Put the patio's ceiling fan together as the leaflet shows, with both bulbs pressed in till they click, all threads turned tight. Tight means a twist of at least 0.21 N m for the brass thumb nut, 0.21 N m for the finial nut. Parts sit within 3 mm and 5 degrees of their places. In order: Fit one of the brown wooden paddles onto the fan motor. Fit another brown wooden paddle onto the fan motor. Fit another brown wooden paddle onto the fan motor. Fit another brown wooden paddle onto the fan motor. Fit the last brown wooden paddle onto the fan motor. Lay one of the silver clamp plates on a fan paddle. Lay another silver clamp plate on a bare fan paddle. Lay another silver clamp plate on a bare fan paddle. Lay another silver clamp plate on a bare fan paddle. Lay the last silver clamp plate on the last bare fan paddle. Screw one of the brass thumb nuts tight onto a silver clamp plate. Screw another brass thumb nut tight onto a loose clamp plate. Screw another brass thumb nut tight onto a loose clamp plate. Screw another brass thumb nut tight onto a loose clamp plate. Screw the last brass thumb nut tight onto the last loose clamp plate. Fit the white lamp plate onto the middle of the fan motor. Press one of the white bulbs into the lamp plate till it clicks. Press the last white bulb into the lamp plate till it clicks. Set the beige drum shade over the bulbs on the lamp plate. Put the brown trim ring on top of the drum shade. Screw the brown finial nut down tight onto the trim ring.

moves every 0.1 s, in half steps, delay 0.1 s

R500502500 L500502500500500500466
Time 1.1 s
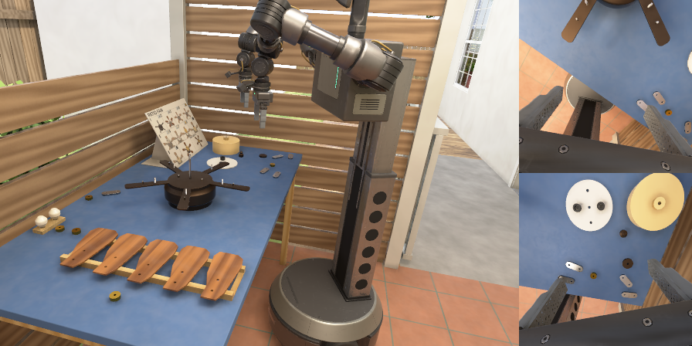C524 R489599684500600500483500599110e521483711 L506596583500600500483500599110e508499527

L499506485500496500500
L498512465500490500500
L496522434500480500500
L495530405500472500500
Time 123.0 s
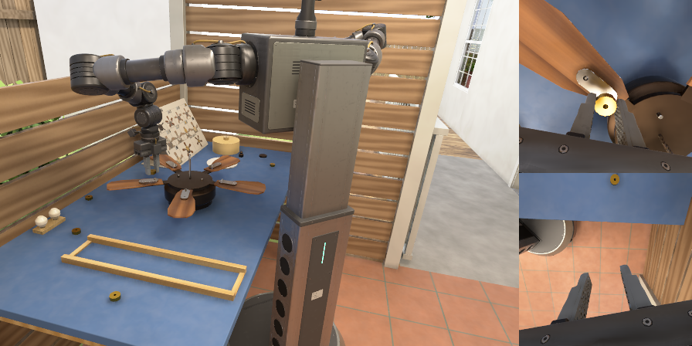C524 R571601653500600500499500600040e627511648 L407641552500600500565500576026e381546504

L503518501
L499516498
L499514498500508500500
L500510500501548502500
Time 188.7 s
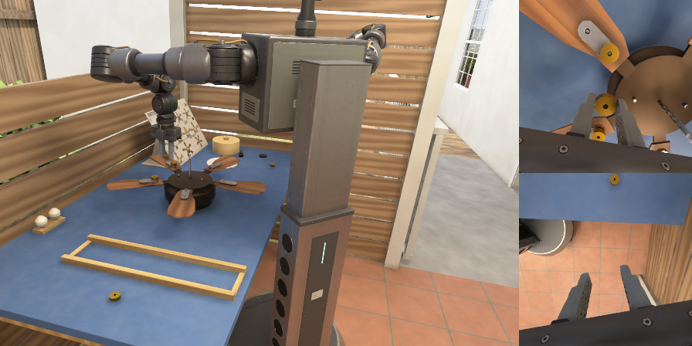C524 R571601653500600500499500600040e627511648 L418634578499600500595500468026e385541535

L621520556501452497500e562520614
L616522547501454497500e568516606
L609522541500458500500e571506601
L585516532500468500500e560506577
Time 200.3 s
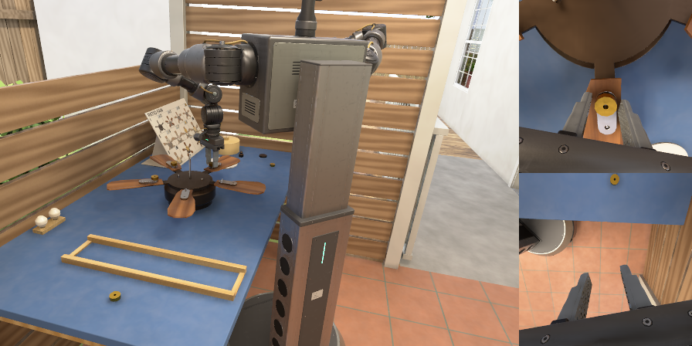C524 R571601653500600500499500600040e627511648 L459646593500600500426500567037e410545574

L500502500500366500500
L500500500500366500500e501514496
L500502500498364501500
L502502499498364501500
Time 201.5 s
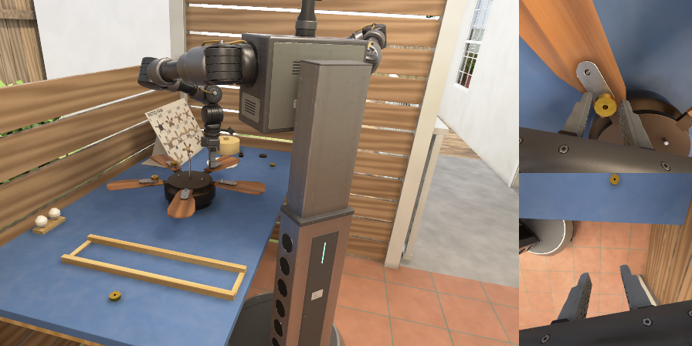C524 R571601653500600500499500600040e627511648 L459646593500600500535500406037e409552570

L500502500500364500500
L500502500500364500500e497504497
L500502500500366500500
L500502500500382500479
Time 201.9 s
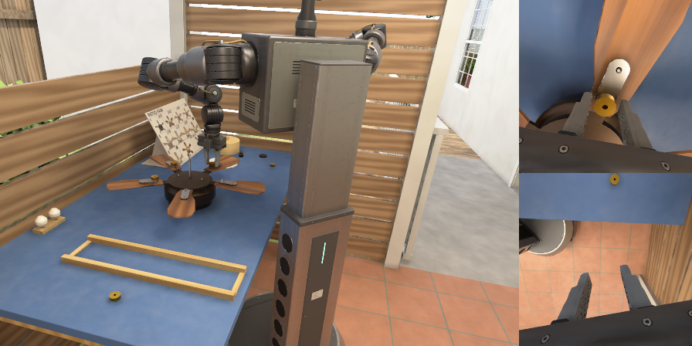C524 R571601653500600500499500600040e627511648 L459646593500600500598500479037e409552570

L499504498500464500500
L500502500500556500500e501490504
L502502499500618500500
L500502500500634500500
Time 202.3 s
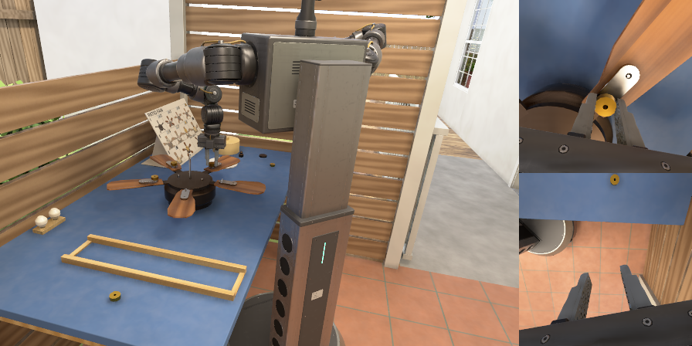C524 R571601653500600500499500600040e627511648 L459646593500600500598500478025e408553570

L500502500500636500500e503478509
L500502500500634500500
L500502500500636500500
L500502500500636500500
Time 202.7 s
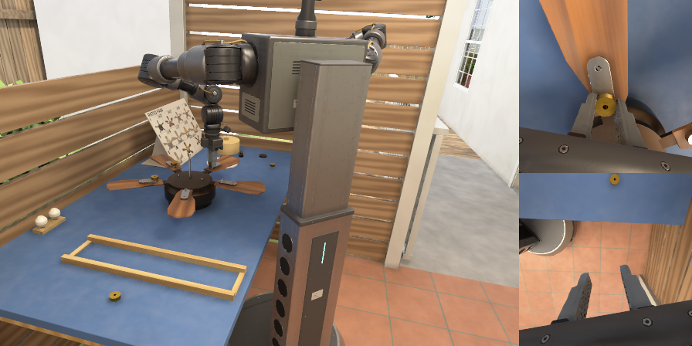C524 R571601653500600500499500600040e627511648 L459646593500600500545500410025e409550571

L500502500500636500500e506476511
L500502500500634500500
L500502500500634500500
L500502500500634500500
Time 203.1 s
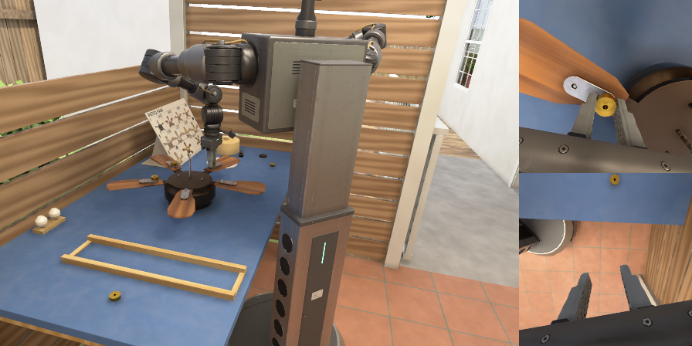C524 R571601653500600500499500600040e627511648 L459646592500600500458500409025e410546573

L500502500500636500500e508480510
L500502500500636500500
L500502500500634500500e511474513
L500502500500636500500
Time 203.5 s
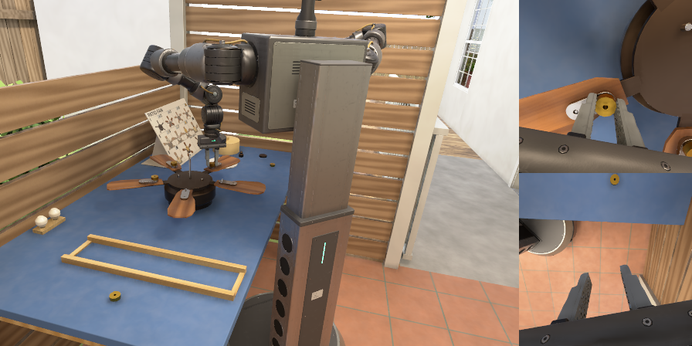C524 R571601653500600500499500600040e627511648 L459646592500600500401500486025e412542575

L500502500500636500500
L500502500500636500500e503498501
L500502500500636500500
L502502499500634500500
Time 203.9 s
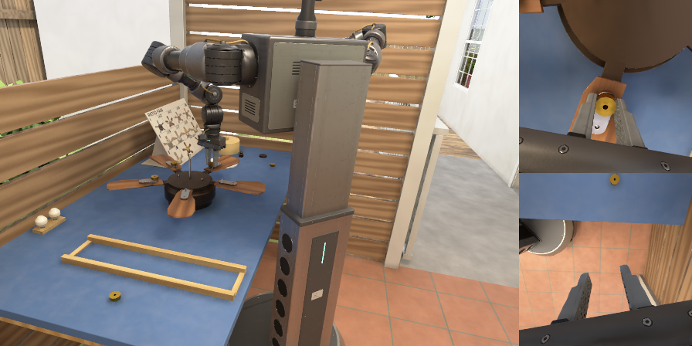C524 R571601653500600500499500600040e627511648 L459646592500600500420500560025e413540576

L502502499500636500500e500500500
L502502499500634500500
L502502499500636500500
L502502499500636500500
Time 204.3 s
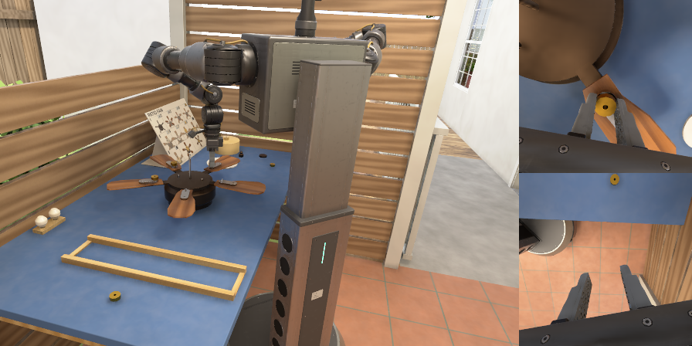C524 R571601653500600500499500600040e627511648 L459646593500600500507500600025e413539577

L502502499500636500500
L502502499500628500500
L502502499500586500500
L502502499500540500500
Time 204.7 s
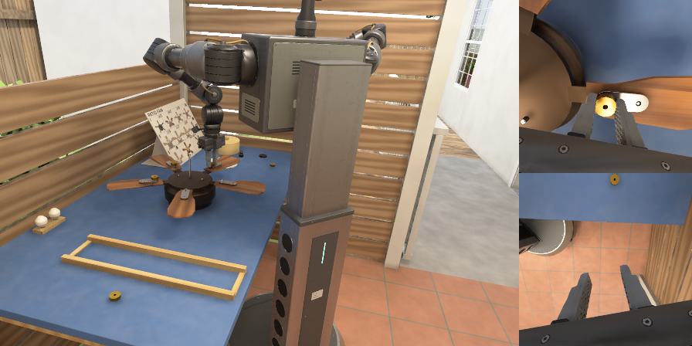C524 R571601653500600500499500600040e627511648 L459646593500600500572500569025e414537578

hold
hold
hold
L502502499500450500512
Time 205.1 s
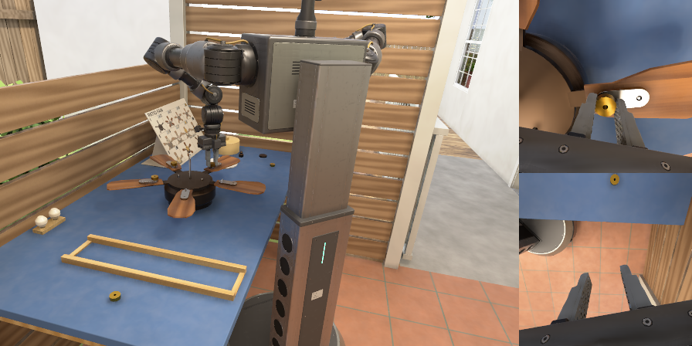C524 R571601653500600500499500600040e627511648 L459646593500600500578500562025e415536578

L502502499500400500500
L502502499500368500500
L500504500500364500500e490518491
L498502501500364500500
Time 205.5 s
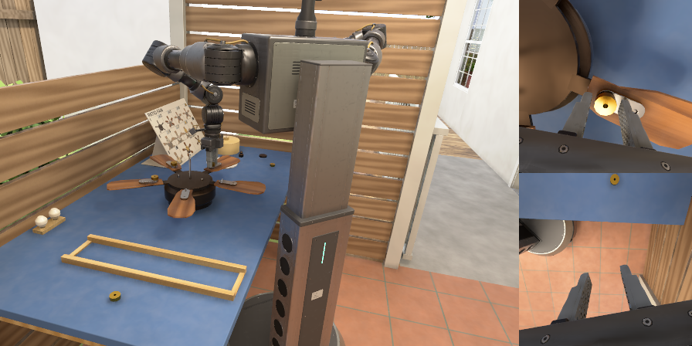C524 R571601653500600500499500600040e627511648 L459646592500600500527500596037e413539577

L497502499500364500500
L500502500500364500500
L500502500500366500500e493514492
L500502500500366500500
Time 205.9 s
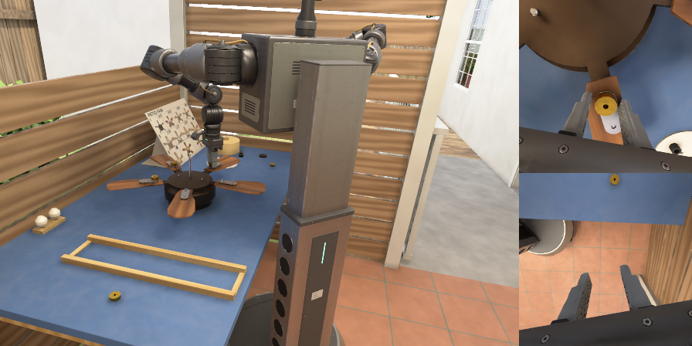C524 R571601653500600500499500600040e627511648 L459646592500600500434500575037e411544574

L500502500500366500500
L500504500500366500500
L500502500500364500500
L500502500500364500500e498514494
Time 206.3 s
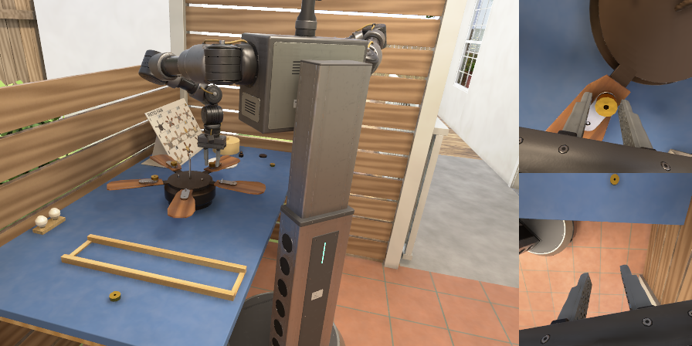C524 R571601653500600500499500600040e627511648 L459646593500600500400500507037e410547573

L499502498500366500500
L499502498500368500500
L500502500500366500500
L500502500498366501500
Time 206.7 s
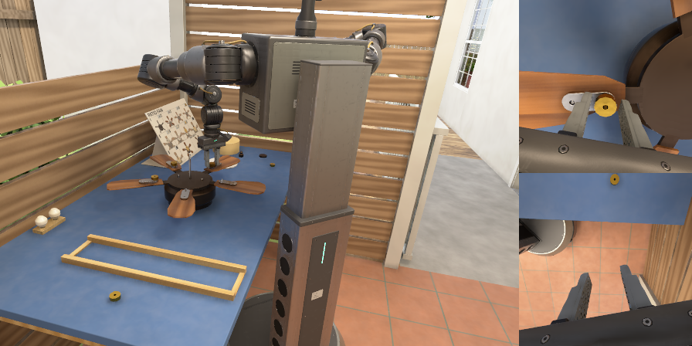C524 R571601653500600500499500600040e627511648 L459646592500600500432501427037e409550571

L500502500498364501500e501512497
L500502500500366500500e504492505
L500502500500366500500
L500502500500366500500e500498500
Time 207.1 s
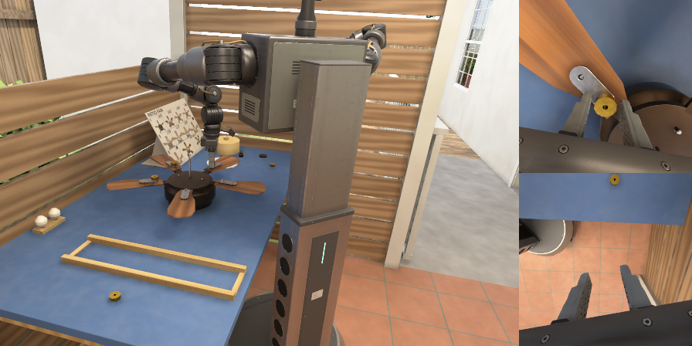C524 R571601653500600500499500600040e627511648 L459646593500600500514500401037e409552570

L499502498498366501500e500502500
L500502500500364500500e504488507
L500502500500364500500
L500502500500366500500
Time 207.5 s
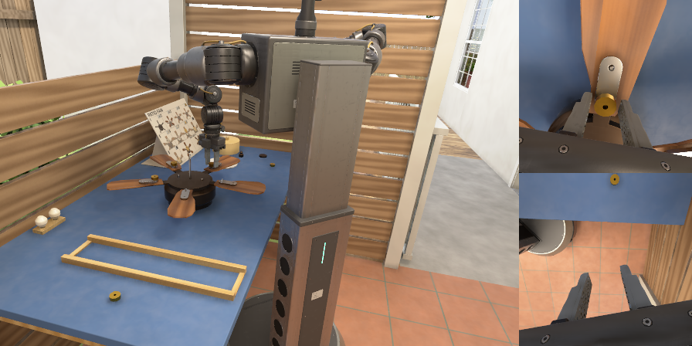C524 R571601653500600500499500600040e627511648 L459646593500600500591500458037e409551571

L499502498500380500479
L500502500500464500500e500500500
L500502500500556500500
L500502500500618500500
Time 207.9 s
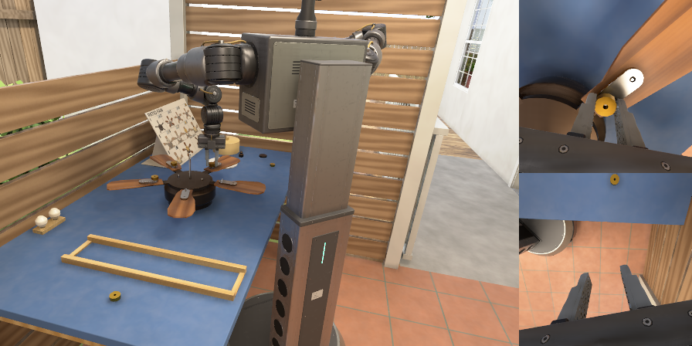C524 R571601653500600500499500600040e627511648 L459646592500600500600500497025e408553569

L500502500500634500500e503482508
L500502500500636500500
L502502499500636500500e506476513
L502502499500634500500
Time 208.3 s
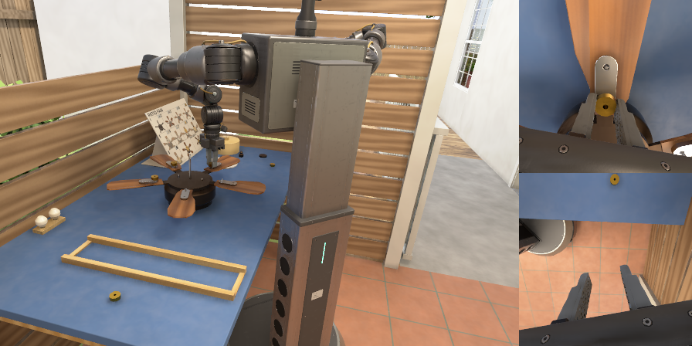C524 R571601653500600500499500600040e627511648 L459646592500600500563500422025e409550571

L502502499500636500500
L502502499500636500500e508482510
L502502499500636500500
L502502499500636500500e508476512
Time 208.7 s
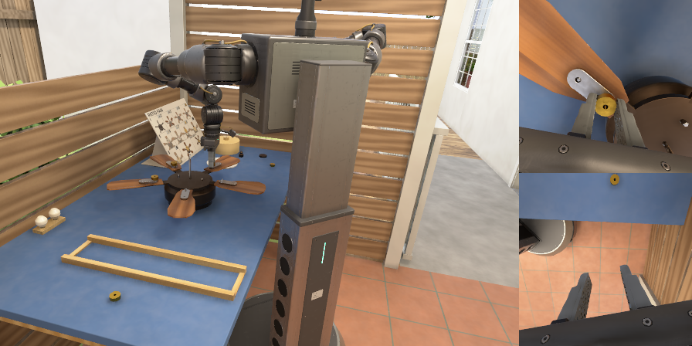C524 R571601653500600500499500600040e627511648 L459646593500600500479500402025e410547573

L502502499500636500500
L502502499500636500500
L502502499500634500500e510480511
L502502499500634500500
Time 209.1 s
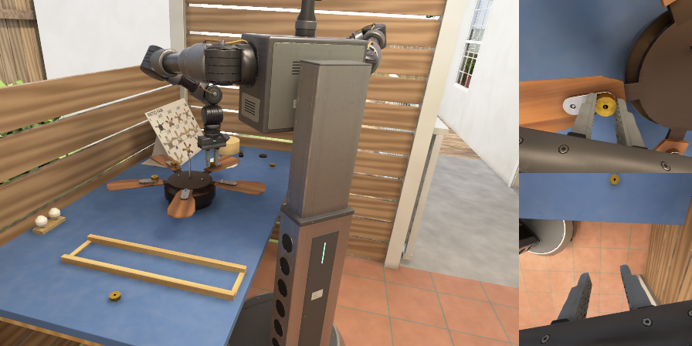C524 R571601653500600500499500600040e627511648 L459646593500600500411500455025e411543575

L502502499500634500500
L502502499500636500500e501494502
L502502499500636500500
L500502500500634500500
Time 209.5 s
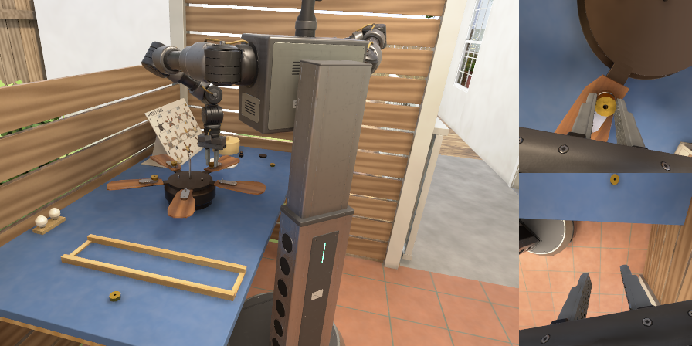C524 R571601653500600500499500600040e627511648 L459646593500600500408500540025e413540576

L500502500500636500500e499504498
L500502500500634500500
L500502500500636500500
L500502500500636500500e500498500
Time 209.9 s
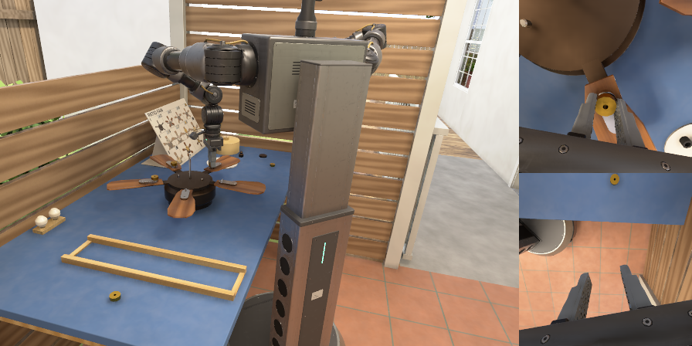C524 R571601653500600500499500600040e627511648 L459646593500600500474500596025e413540576

L500502500500634500500
L500502500500636500500
L500502500500628500500
L500502500500588500500
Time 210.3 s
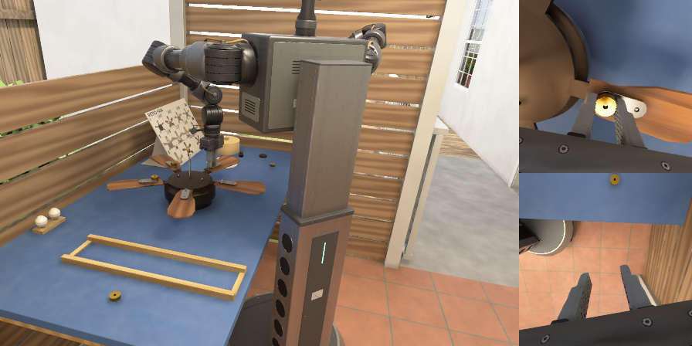C524 R571601653500600500499500600040e627511648 L459646592500600500558500581025e413539577

hold
L500502500500508500500
hold
hold
L500502500500450500512
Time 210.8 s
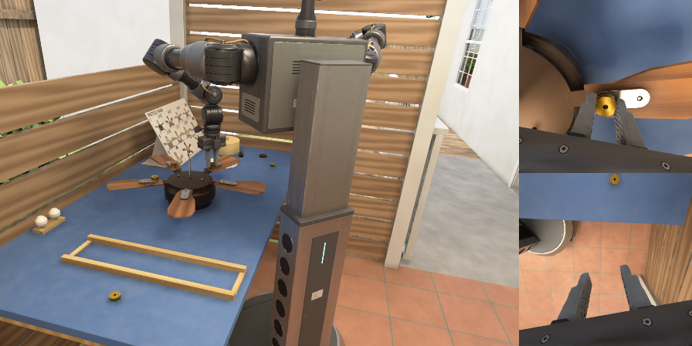C524 R571601653500600500499500600040e627511648 L459646592500600500578500563025e414538577

L500502500500402500500
L500502500500368500500
L500504500500366500500
L500504500500364500500
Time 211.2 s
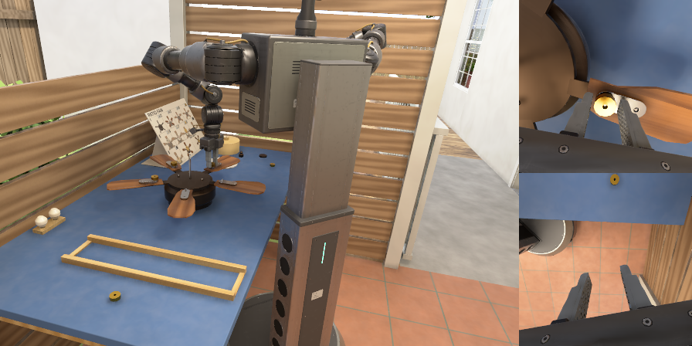C524 R571601653500600500499500600040e627511648 L459646593500600500527500596037e412542575

L500502500500366500500
L500502500500364500500e493514492
L500502500500364500500
L500502500500364500500
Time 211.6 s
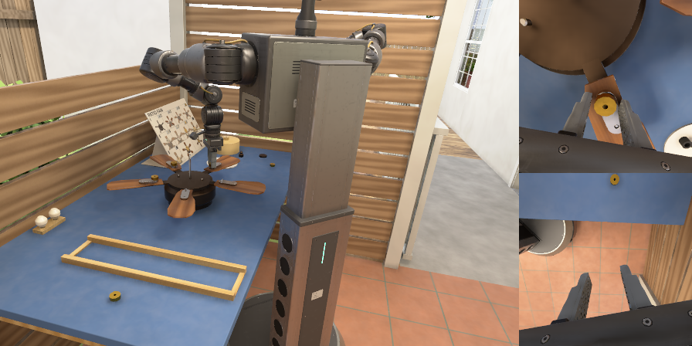C524 R571601653500600500499500600040e627511648 L459647593500600500452500588037e411545574

L501502497500364500500
L499502498500364500500
L499502498500364500500e496512493
L500502500500366500500
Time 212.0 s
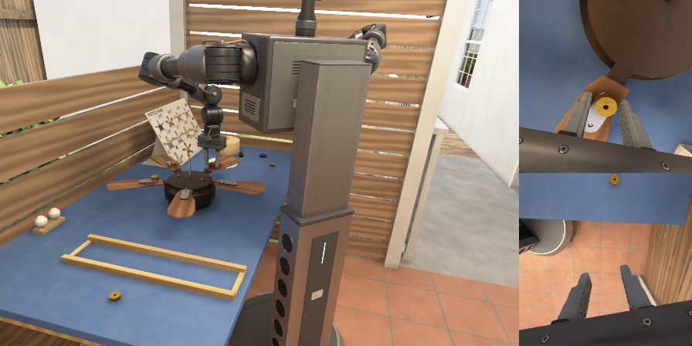C524 R571601653500600500499500600040e627511648 L459647592500600500401500517037e409549572

L501502502500366500500
L500502500498366501500
L500502500498364501500e498514494
L499502498500366500500e503496503
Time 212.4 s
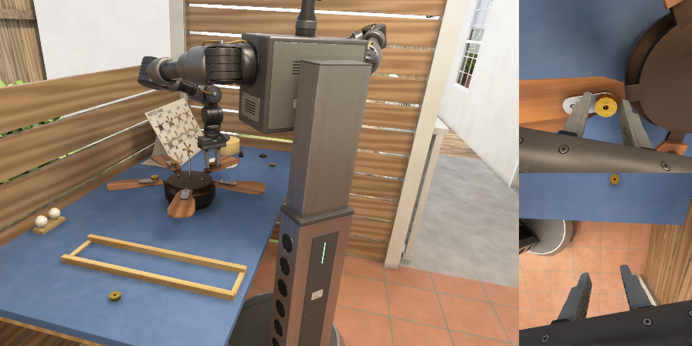C524 R571601653500600500499500600040e627511648 L459646593500600500424500435037e409552570

L500504500500364500500e501492504
L500502500500364500500
L500502500500364500500e499504498
L500502500500366500500e501490504
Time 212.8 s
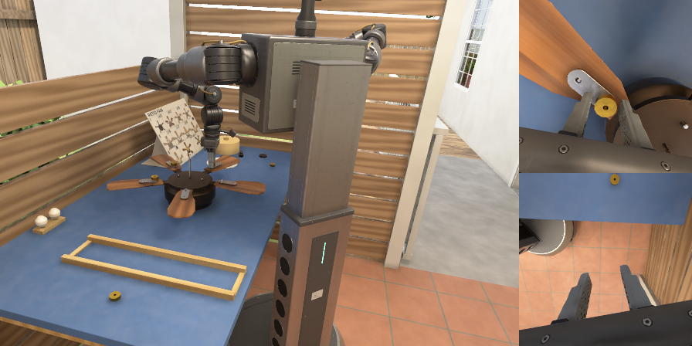C524 R571601653500600500499500600040e627511648 L459647593500600500514500401037e408553570

L500502500500364500500
L499502498498366501500
L499502498498364501500e500502500
L500502500500366500500e501492504
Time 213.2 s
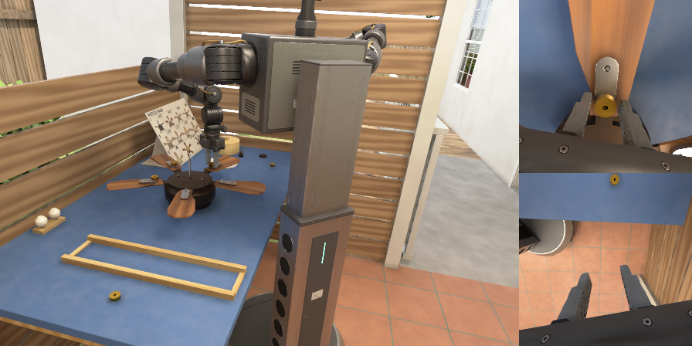C524 R571601653500600500499500600040e627511648 L459647593500600500580500440037e409553570

L500502500500382500479
L502502499500462500500
L500502500500552500500e502486506
L500502500500614500500
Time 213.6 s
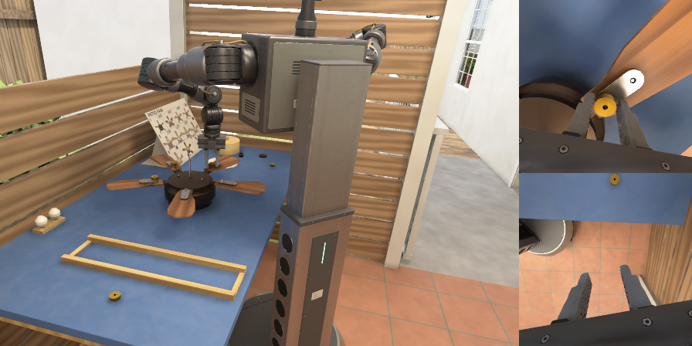C524 R571601653500600500499500600040e627511648 L459647592500600500600500505026e409552570

L500502500500628500500
L500502500500630500500
L500502500500632500500e506478511
L502500499500632500500
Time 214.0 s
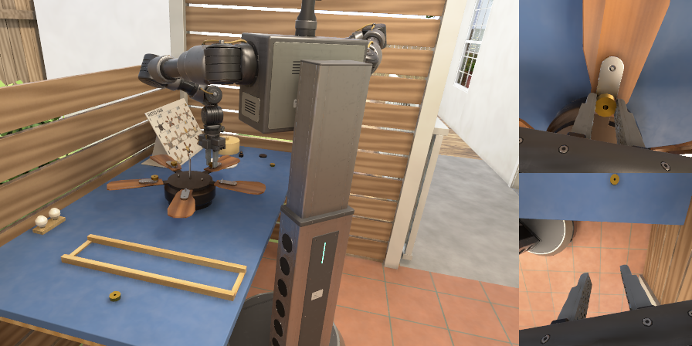C524 R571601653500600500499500600040e627511648 L459647592500600500574500433025e409549572

L502500499500630500500
L502500499500630500500e505480509
L502500499500630500500
L502500499500630500500
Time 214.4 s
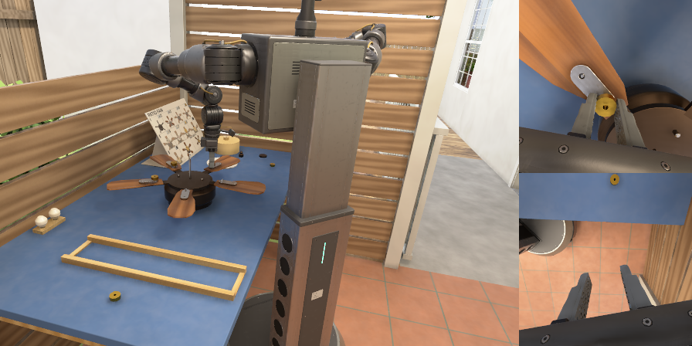C524 R571601653500600500499500600040e627511648 L459647593500600500497500400025e411546574

L502500499500630500500e508478510
L502500499500630500500
L502500499500630500500e510476511
L502500499500630500500
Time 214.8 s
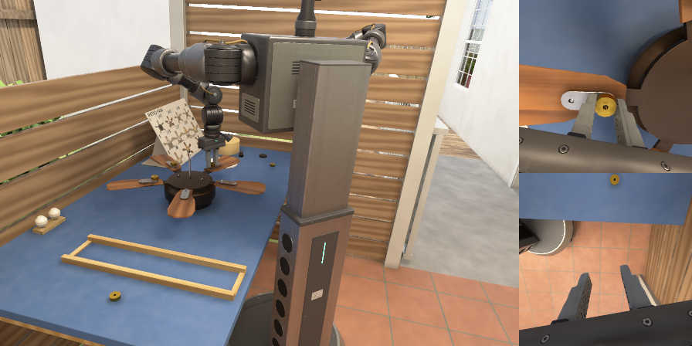C524 R571601653500600500499500600040e627511648 L459647593500600500422500437025e412542575

L502500499500632500500e501492502
L502500499500630500500
L502500499500632500500
L502500499500630500500e499504498
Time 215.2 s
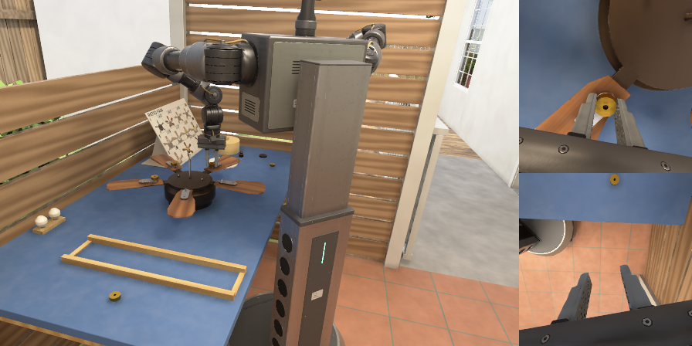C524 R571601653500600500499500600040e627511648 L459647593500600500404500528025e413540577

L500500500500630500500
L500500500500630500500
L500500500500626500500e499502498
L500500500500588500500
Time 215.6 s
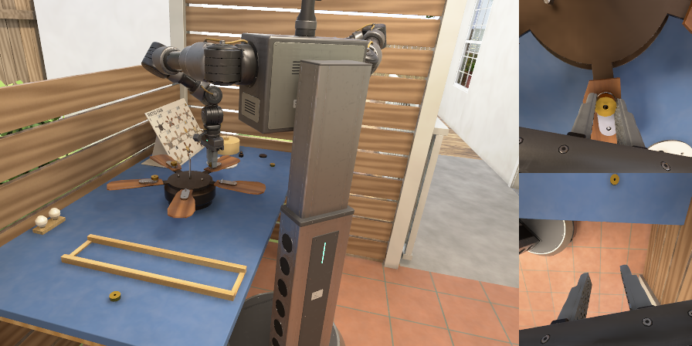C524 R571601653500600500499500600040e627511648 L459647593500600500447500585025e413540576

hold
L500500500500512500500
hold
hold
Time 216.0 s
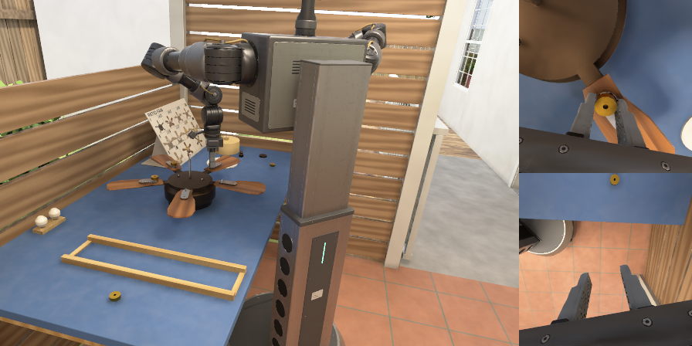C524 R571601653500600500499500600040e627511648 L459647593500600500482500598027e413541576

hold
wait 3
L499500498500550500500
L499500498500592500500
L500500500500582500500
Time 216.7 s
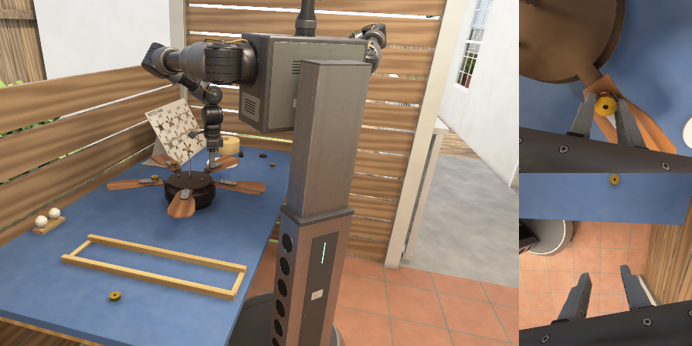C524 R571601653500600500499500600040e627511648 L459647593500600500491500600027e413541576

L502500499500538500500
hold
L500500500500506500500
hold
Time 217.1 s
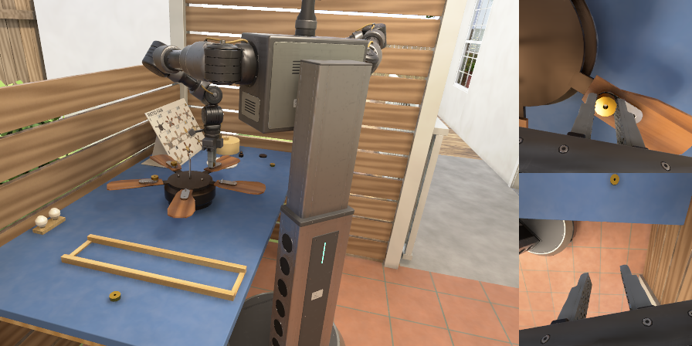C524 R571601653500600500499500600040e627511648 L459647592500600500525500597025e413539577

hold
L500500500500504500517
hold
hold
hold
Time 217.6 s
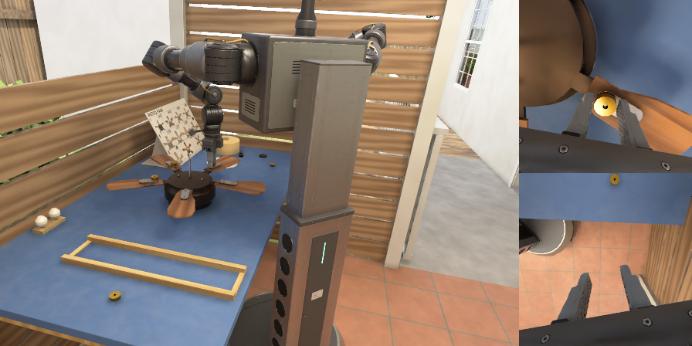C524 R571601653500600500499500600040e627511648 L459646593500600500526500597039e413539577

L501492497
L499476498
L500454500500498500510
L500438500500492500500
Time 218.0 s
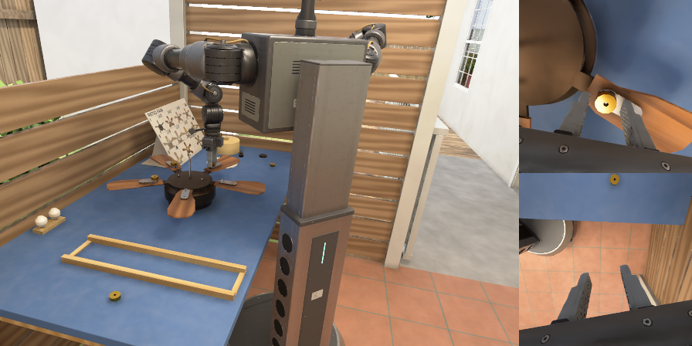C524 R571601653500600500499500600040e627511648 L459644592500600500527500596042e413538577

L500436500500486500500
L500448500500480500500
L499470498498482501500
L500486500
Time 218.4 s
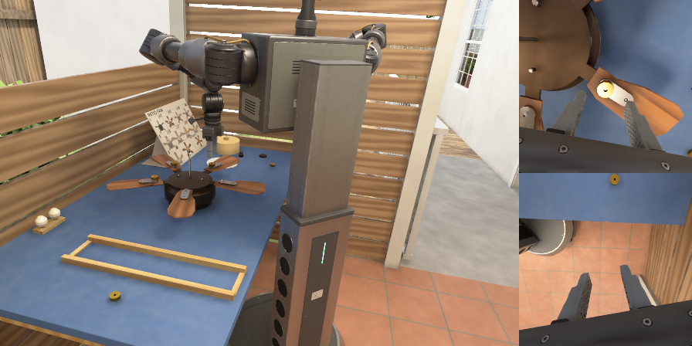C524 R571601653500600500499500600040e627511648 L459633592500600500519500598052e412529575

hold
hold
hold
hold
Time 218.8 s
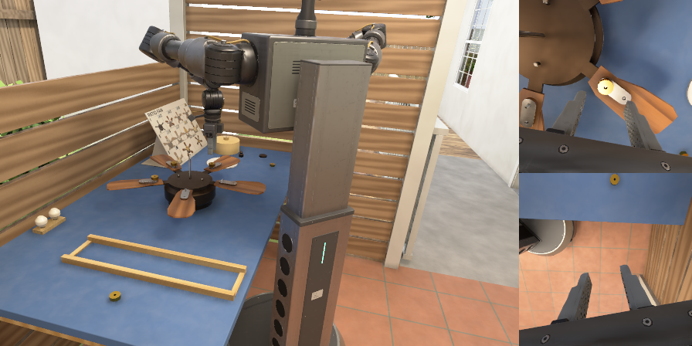C524 R571601653500600500499500600040e627511648 L459631592500600500514500599052e412527575

hold
hold
L499504498
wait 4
B493500505
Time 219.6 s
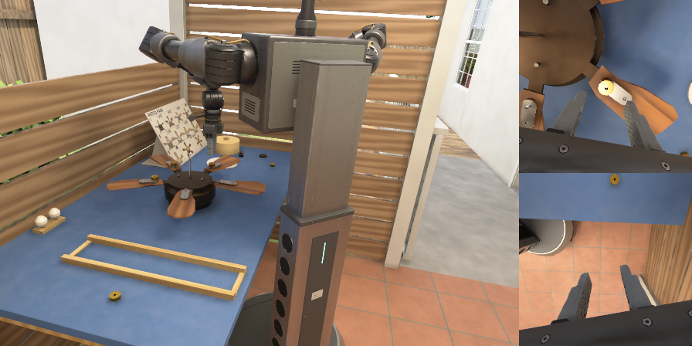C524 R571601653500600500499500600040e627511648 L459631592500600499514501599052e412527575

B480500514
B465499525
R502496489 B453499534
R502494487 B444498541
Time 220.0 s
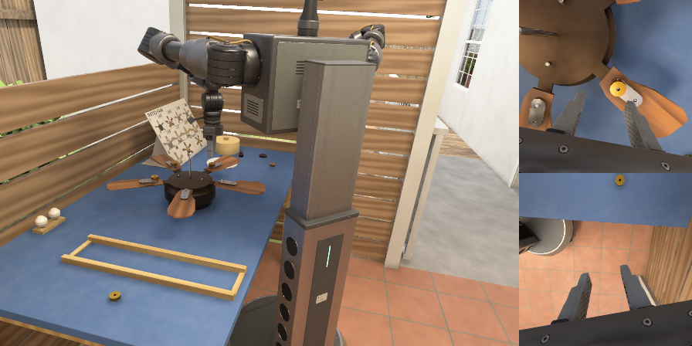C524 R569602649500600499496501600040e626511645 L459632584500600499511501599052e413528564

B437497545
R499502498 L501502497 B436497547
B437497543
B444498538
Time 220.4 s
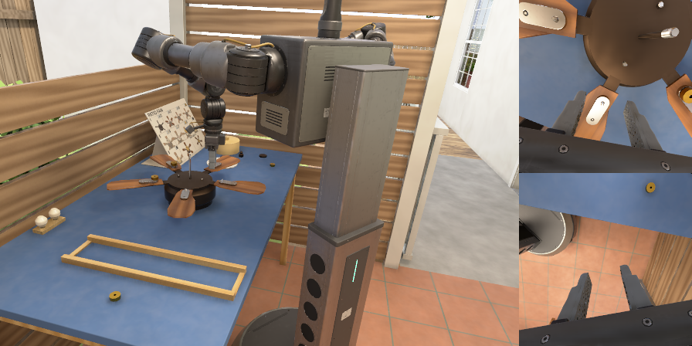C524 R565601628500600500483500599040e621511633 L464631550500600500498500600052e421528526

B452498533
B464499525
R498504507 B477499516
R498506507 L496504508 B493500507
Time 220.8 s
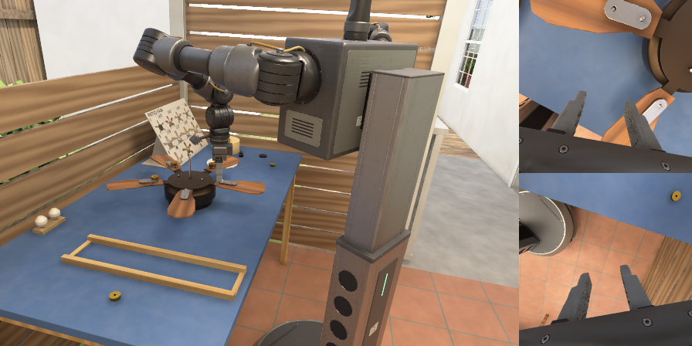C524 R564601612500600500473499596040e620511623 L472631525500600500488500599052e431528497

B509500512
B526500527
L493506504 B540501545
R486504503 L489508499 B552503559
